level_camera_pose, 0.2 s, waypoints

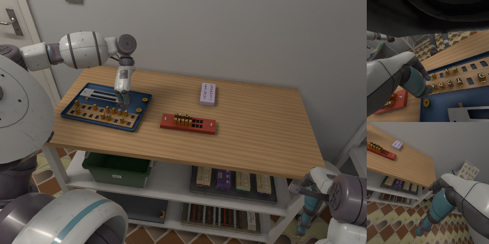R 355 594 328, 0 100 0, 43 0 90, 119, tips 21 -13 152, 30 130 154, 6 130 155. L -218 746 883, 3 100 -1, -7 1 100, 7, tips 21 -38 153, 24 -77 155, 8 -55 93. Base. Camera 831, 4 69 72, 100 -6 0
R589648332500600500543500590119t500500500i500500500m500500500 L446686471503600499493501600007t500500500i500500500m500500500 B500500500

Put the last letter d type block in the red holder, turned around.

L439689472501600499511501599008
